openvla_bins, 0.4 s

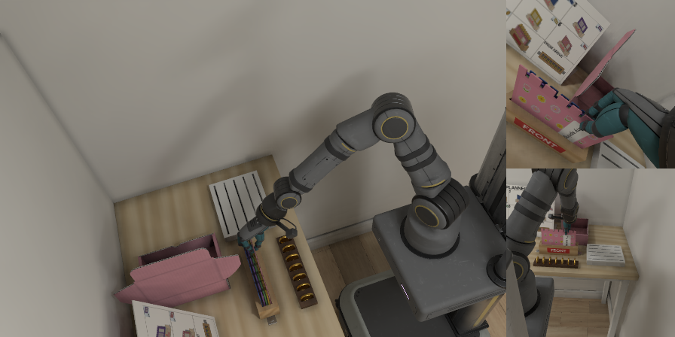R 0 214 1393, 10 66 75, -98 20 -5, 0, tips 13 33 105, 18 43 106, 4 45 104. Base. Camera 2195, -12 -57 -82

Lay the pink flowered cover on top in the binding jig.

128 127 128 128 127 127 13 127 122 129 128 133 130 128 131 128 128 128 128
